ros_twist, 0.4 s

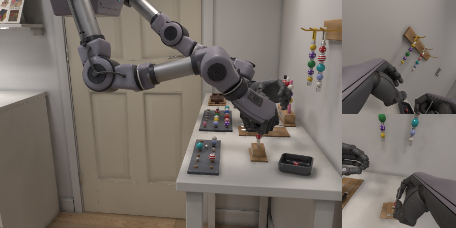R 571 -296 74, 4 44 -90, 97 -24 -7, 0, tips 16 35 109, 21 54 110, 5 43 69, -11 41 61, -27 39 56. L 619 -186 142, 0 -98 -19, -95 6 -29, 21, tips 15 -29 125, 22 -65 126, 5 -65 125, -12 -65 122, -32 -65 109. Base. Camera 481 -1140 338, -17 95 -25, 99 17 -2

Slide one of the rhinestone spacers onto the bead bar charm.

right_twist: {linear: {x: 0.000, y: 0.000, z: -0.021}, angular: {x: 0.00, y: 0.00, z: 0.00}}
right_gripper: {position: 0.000}
right_thumb: {thumb_x: 0.000, thumb_y: 0.000, thumb_z: 0.000}
right_index: {index_x: 0.000, index_y: 0.000, index_z: 0.000}
right_middle: {middle_x: 0.000, middle_y: 0.000, middle_z: -0.003}
right_ring: {ring_x: 0.000, ring_y: 0.000, ring_z: 0.000}
right_little: {little_x: -0.001, little_y: 0.000, little_z: -0.002}
left_twist: {linear: {x: 0.000, y: 0.000, z: 0.000}, angular: {x: 0.00, y: 0.00, z: 0.00}}
left_gripper: {position: 0.020}
left_thumb: {thumb_x: 0.000, thumb_y: 0.000, thumb_z: 0.000}
left_index: {index_x: 0.000, index_y: 0.000, index_z: 0.000}
left_middle: {middle_x: 0.000, middle_y: 0.000, middle_z: 0.000}
left_ring: {ring_x: 0.000, ring_y: 0.000, ring_z: 0.000}
left_little: {little_x: 0.000, little_y: 0.000, little_z: 0.000}
cmd_vel: {linear: {x: 0.000, y: 0.000}, angular: {z: 0.000}}
